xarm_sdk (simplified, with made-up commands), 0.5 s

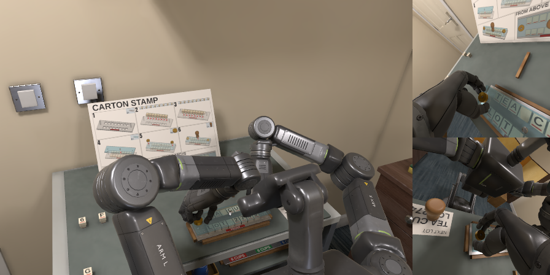R 448 -124 57, -2 2 -100, -91 41 2, 29, tips 16 25 124, 24 68 125, 6 68 125, -10 40 66, -21 39 60. L 448 80 59, 1 0 -100, -52 -85 -1, 28, tips 15 -25 124, 24 -68 125, 7 -68 126, -10 -40 66, -21 -39 59. Base. Camera -158 330 723, 78 -34 -52, -38 -93 4
right.set_servo_cartesian([447.9, -124.2, 56.7, 178.7, 0.5, -113.9])
right.set_gripper_position(253)
right.move_thumb(16.3, 24.6, 124.5)
right.move_index(24.2, 67.8, 125.5)
right.move_middle(6.4, 68.5, 125.0)
right.move_ring(-9.8, 40.0, 66.1)
right.move_little(-21.2, 38.9, 59.6)
left.set_servo_cartesian([447.7, 80.5, 59.1, -179.4, -0.5, -31.4])
left.set_gripper_position(247)
left.move_thumb(15.3, -25.4, 124.4)
left.move_index(23.6, -68.2, 125.4)
left.move_middle(6.8, -68.3, 125.8)
left.move_ring(-9.9, -40.1, 65.9)
left.move_little(-21.5, -39.3, 59.4)
base.move(0.0, 0.0, 0.0)

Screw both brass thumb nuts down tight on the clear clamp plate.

right.set_servo_cartesian([447.6, -122.8, 57.0, 179.1, 0.0, -81.2])
right.set_gripper_position(247)
right.move_thumb(14.6, 25.0, 124.3)
right.move_index(23.2, 68.8, 125.5)
right.move_ring(-9.8, 40.0, 65.9)
right.move_little(-20.9, 38.9, 59.7)
left.set_servo_cartesian([447.1, 81.4, 58.9, -179.3, -0.1, 1.5])
left.set_gripper_position(244)
left.move_thumb(15.3, -25.5, 124.4)
left.move_index(23.6, -67.9, 125.3)
left.move_ring(-9.9, -40.1, 66.0)
left.move_little(-21.4, -39.3, 58.9)
